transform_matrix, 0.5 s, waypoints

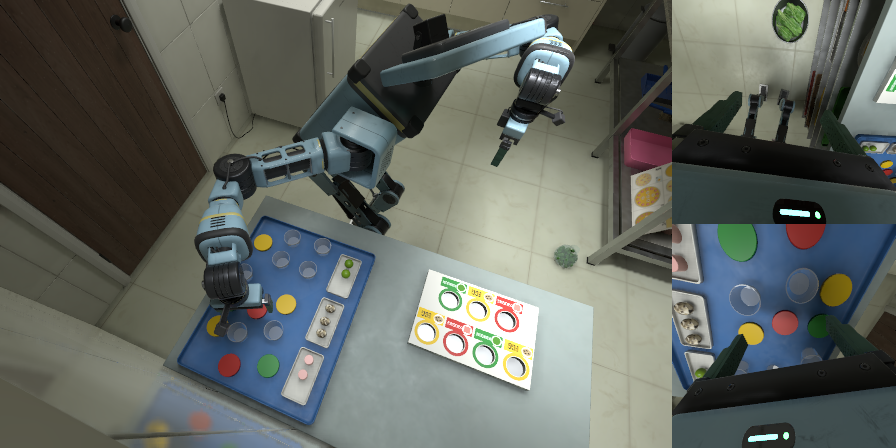R 42 -750 117, -1 0 -100, -83 -55 1, 110. L 432 -23 254, 0 0 -100, 0 -100 0, 110. Base. Camera 379 -857 1009, -26 43 -86, 86 51 0
right matrix: 0.555 -0.832 -0.011 0.042 -0.832 -0.555 -0.001 -0.750 -0.005 0.009 -1.000 0.117; gripper: 0.110
left matrix: 1.000 0.001 -0.001 0.432 0.001 -1.000 0.000 -0.023 -0.001 0.000 -1.000 0.254; gripper: 0.110
base: 0.000 0.000 0.000

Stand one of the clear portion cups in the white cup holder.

right matrix: 0.555 -0.832 -0.009 0.041 -0.832 -0.555 -0.001 -0.750 -0.004 0.008 -1.000 0.117
left matrix: 1.000 0.001 0.000 0.431 0.001 -1.000 -0.001 -0.023 0.000 0.001 -1.000 0.254
base: 0.060 0.000 0.002
